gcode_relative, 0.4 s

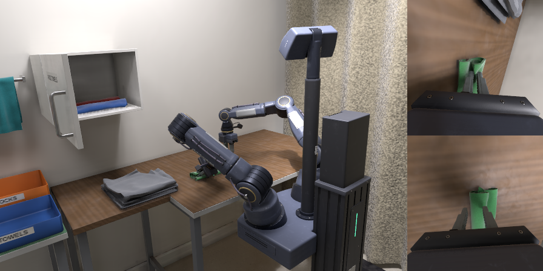R 564 -111 66, -8 0 -100, -100 1 8, 35. L 540 112 29, 77 -1 -64, 64 -1 77, 8. Base. Camera -684 951 665, 78 -56 -28, -59 -80 -6

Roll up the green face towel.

T1 G91 G1 X-0.8 Y0.6 Z-5.2 A-0.2 B1.3 C-0.4 S35.0
T2 G91 G1 X0.0 Y0.0 Z0.0 A0.0 B0.0 C0.0 S6.6
